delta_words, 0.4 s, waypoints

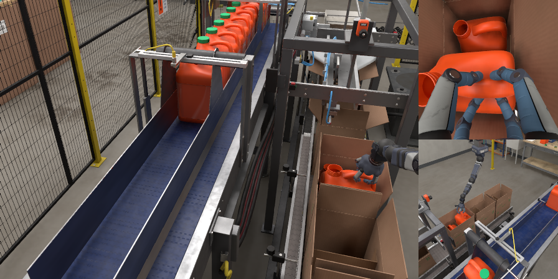R 670 1040 1297, 0 89 45, 44 40 -80, 31, tips 0 -24 144, 20 -5 143, -2 23 145, -27 9 142. Base. Camera 1538, 0 55 84, 100 1 0

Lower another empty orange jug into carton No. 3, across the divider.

R down 83 away 1 tipaway 0 close 15t499524485i472523482m519469478r524473487 B500500500
